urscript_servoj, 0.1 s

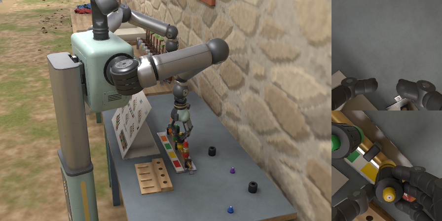R joints 104 13 -127 119 -55 -4 -118, 388 -65 116, 0 -1 -100, 63 -78 1, 30, tips 0 -22 144, 23 16 145, 0 26 147, -23 16 145. L joints 112 47 -128 93 -67 13 -97, 559 346 198, 1 0 -100, 63 -77 1, 20, tips 0 20 129, 23 -102 129, 0 -18 130, -23 -102 129. Torso joints 855. Base. Camera -346 -1374 1006, 40 80 -45, 89 -45 0
servoj([1.8124, 0.2259, -2.2129, 2.0811, -0.9605, -0.0636, -2.0623]) # right
rq_move(194) # right
set_thumb([0.000, -0.022, 0.144]) # right
set_index([0.023, 0.016, 0.145]) # right
set_middle([0.000, 0.026, 0.147]) # right
set_ring([-0.023, 0.016, 0.145]) # right
servoj([1.9505, 0.8166, -2.2350, 1.6224, -1.1675, 0.2318, -1.6858]) # left
rq_move(215) # left
set_thumb([0.000, 0.020, 0.129]) # left
set_index([0.023, -0.102, 0.129]) # left
set_middle([0.000, -0.018, 0.130]) # left
set_ring([-0.023, -0.102, 0.129]) # left
set_torso([0.855])
set_base([0.000, 0.000, 0.0000])

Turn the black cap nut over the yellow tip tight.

servoj([1.7696, 0.2584, -2.1605, 2.0765, -1.0206, -0.0855, -1.6199]) # right
rq_move(224) # right
set_thumb([0.000, -0.011, 0.141]) # right
set_index([0.023, 0.017, 0.145]) # right
set_middle([0.000, 0.013, 0.144]) # right
set_ring([-0.023, 0.015, 0.145]) # right
servoj([1.9503, 0.8157, -2.2347, 1.6225, -1.1678, 0.2317, -1.6851]) # left
rq_move(214) # left
set_index([0.023, -0.103, 0.129]) # left
set_base([0.000, 0.000, -0.0001])
